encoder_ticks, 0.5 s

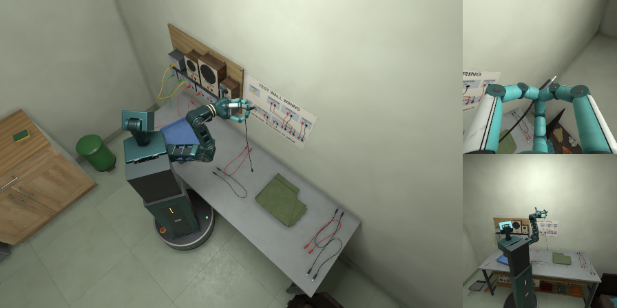R joints 119 102 90 47 -98 94, -89 -507 808, -38 -92 6, -92 38 6, 0, tips 0 -10 137, 4 3 135, -9 5 138. Torso joints 555. Base. Camera -752 -225 1620, 50 -15 -86, -29 -96 0
3399,3211,3074,2584,929,3119,0,0,-10,137,4,3,135,-9,5,138,555,0,0,2048

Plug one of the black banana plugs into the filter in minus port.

3399,3210,3075,2584,929,3119,2,0,5,126,-10,-5,121,10,-6,120,555,0,0,2048
